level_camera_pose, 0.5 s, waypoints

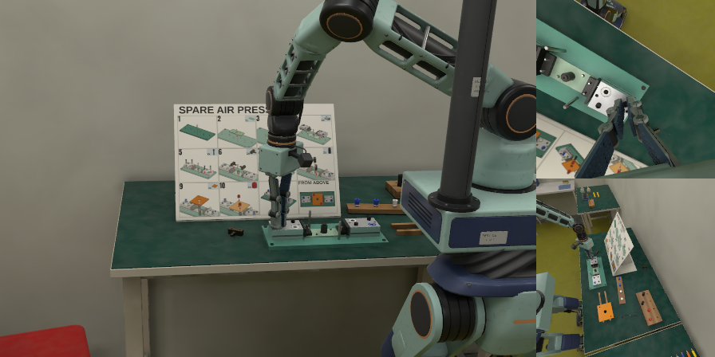R 42 591 1425, 0 100 1, -58 1 -81, 8. Base. Camera 649, 1 33 95, 100 -3 0
R510648606500600501442501419008 B500500500

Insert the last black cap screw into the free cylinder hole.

R511648606500600501443501418023
